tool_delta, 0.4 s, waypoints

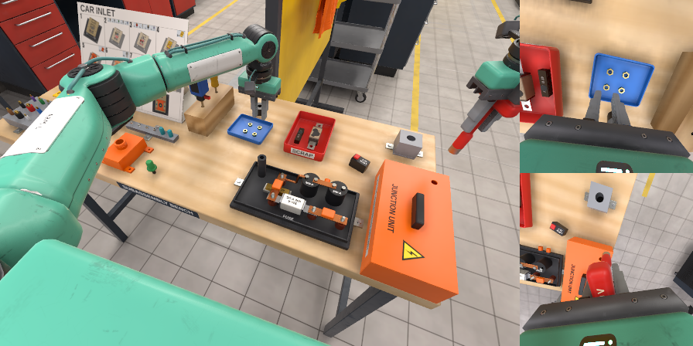R 430 326 394, 0 100 0, 100 0 5, 21. L -2 481 631, 0 100 -1, -91 1 42, 20. Base. Camera 542, 0 77 64, 100 0 0

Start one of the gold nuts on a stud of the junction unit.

R499500499500500500479 L500500542500500498500 B500500500
